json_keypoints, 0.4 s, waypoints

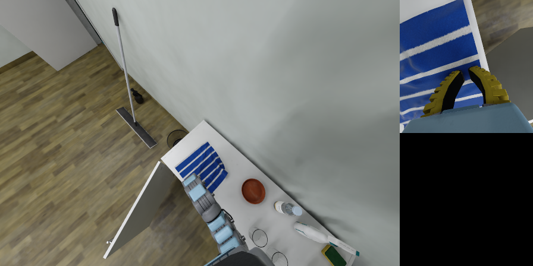R 310 2 826, 0 0 -100, -26 97 0, 14. Base. Head -25 69. Camera 271 -24 1811, 33 -15 -93, -42 -91 0
{"arm": {"points": [310.6, 2.7, 945.9, 314.7, -14.2, 826.0, 305.9, 18.6, 825.9]}, "base": [0.0, 0.0, 0.000], "head": [-0.433, 1.200]}

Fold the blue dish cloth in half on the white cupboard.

{"arm": {"points": [311.2, -0.5, 953.9, 315.7, -18.7, 834.0, 306.2, 17.0, 833.9]}, "base": [0.1, -0.1, 0.000]}
